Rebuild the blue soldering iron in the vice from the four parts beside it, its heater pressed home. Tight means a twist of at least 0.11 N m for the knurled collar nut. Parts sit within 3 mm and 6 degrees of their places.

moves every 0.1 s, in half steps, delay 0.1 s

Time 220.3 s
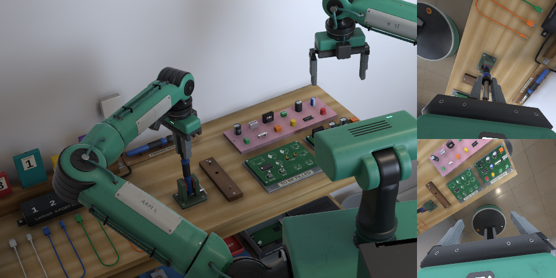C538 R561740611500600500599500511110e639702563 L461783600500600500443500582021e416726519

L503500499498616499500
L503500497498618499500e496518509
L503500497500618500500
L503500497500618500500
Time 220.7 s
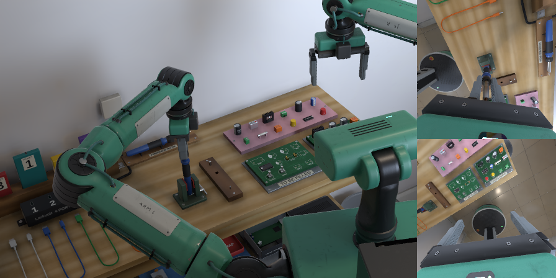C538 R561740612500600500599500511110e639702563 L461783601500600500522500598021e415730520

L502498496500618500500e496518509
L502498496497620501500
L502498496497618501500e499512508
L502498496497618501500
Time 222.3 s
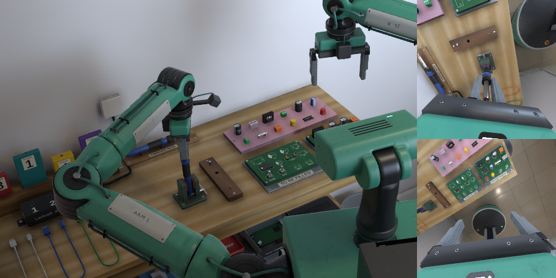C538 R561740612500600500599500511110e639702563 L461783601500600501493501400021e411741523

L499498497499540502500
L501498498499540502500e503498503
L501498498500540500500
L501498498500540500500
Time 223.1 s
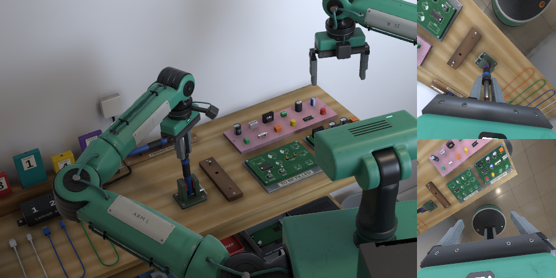C538 R561740612500600500599500511110e639702563 L461783601500600500449500414021e411742523

hold
hold
hold
L503498499500506500500
L503498499500540500500
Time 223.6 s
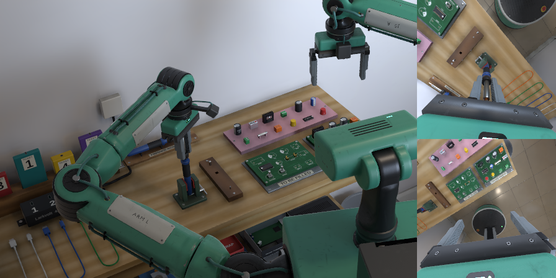C538 R561740612500600500599500511110e639702563 L461783601500600500452500412021e411743523

L503498499500580500500e502504505
L503498499500600500500
L503498499502600501500
L503498499502578501500e500506504
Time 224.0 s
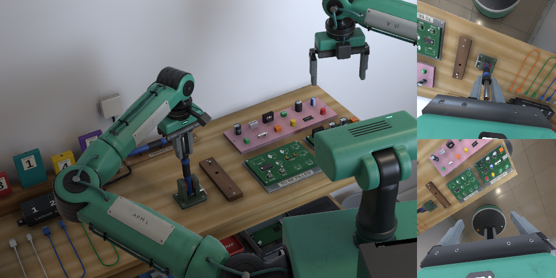C538 R560740612500600500599500511110e639703563 L461783601500600500410500456021e411744524

L503498499500554500500
L503498499500480500500
hold
hold
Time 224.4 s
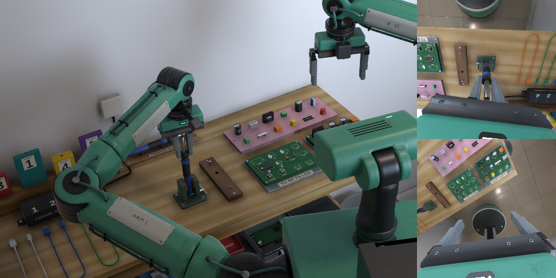C538 R560740612500600500599500511110e639702563 L461783601500600500408500460021e411744524

hold
hold
L503498497500498500524
hold
hold
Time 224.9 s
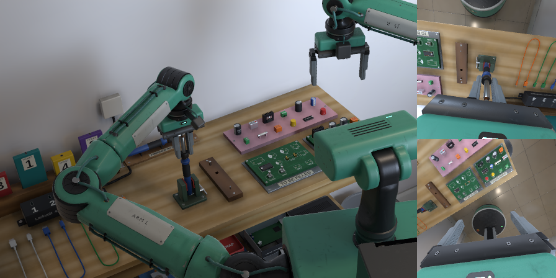C538 R561740612500600500599500511110e639702563 L461783601500600500408500460043e411744524

hold
L501490498
L501474498
L503452499
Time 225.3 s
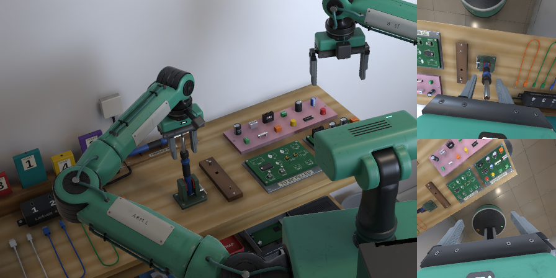C538 R560740612500600500599500511110e639702563 L461781601500600500409500459045e411744524

L503426497
L502406496
L499394493e520454504
L492402473e512444481
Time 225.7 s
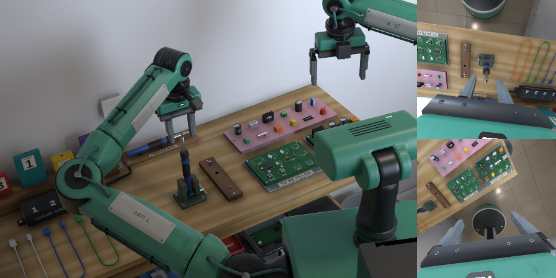C538 R560740612500600500599500511110e639702563 L461764600500600500409500459045e414737525

L477428438e491454446
L466454413e474476425
L463470410e470496428
L469478426e477500438
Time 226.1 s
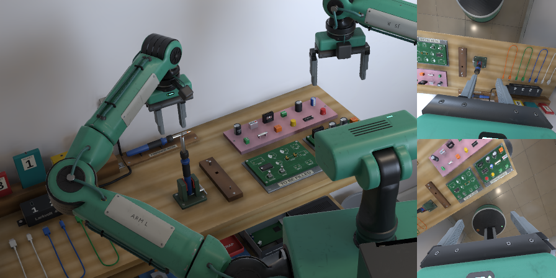C538 R560740611500600501599500511110e639702563 L454753585500600501409501459045e410731511

L479484447e487498455
L490488467e493498475
L498494484
hold
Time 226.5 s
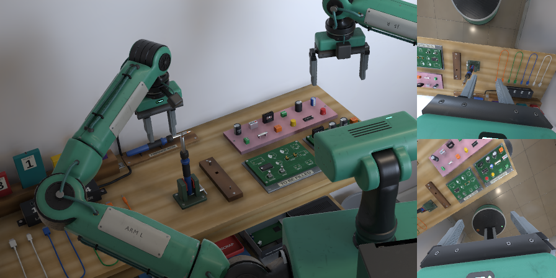C538 R561740612500600500599500511110e639703563 L451750578500600500409501460045e408731504

hold
hold
hold
hold
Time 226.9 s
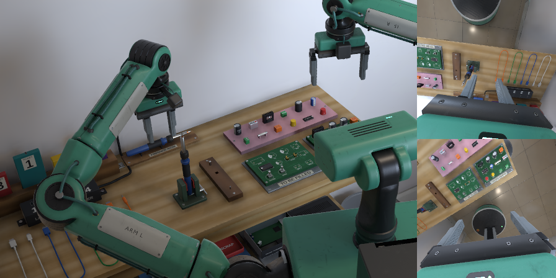C538 R560740612500600500599500511110e639703563 L451751578500600500409500459045e408731504

hold
hold
hold
hold
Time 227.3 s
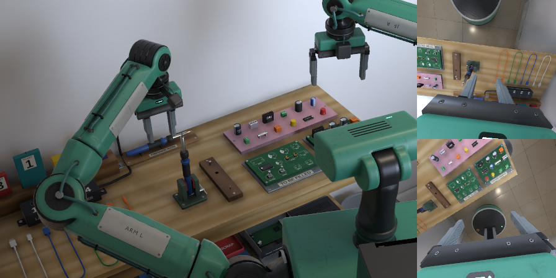C538 R560740612500600500599500511110e639703563 L451751578500600500409500459045e408731504

hold
hold
hold
hold
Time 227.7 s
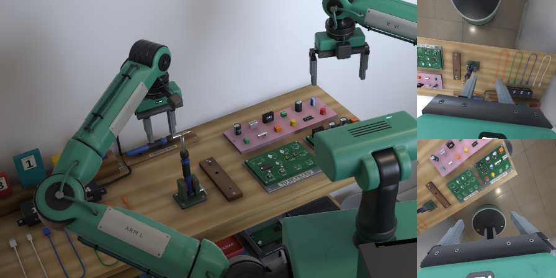C538 R560740612500600500599500511110e639703563 L451751578500600500409500459045e408731504

done
